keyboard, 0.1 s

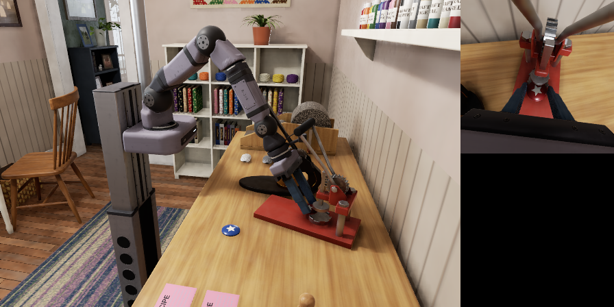R 240 499 818, 49 83 -27, -49 0 -87, 54. Camera 559, 0 37 93, 100 0 0

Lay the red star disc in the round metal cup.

> d9 s6 x10
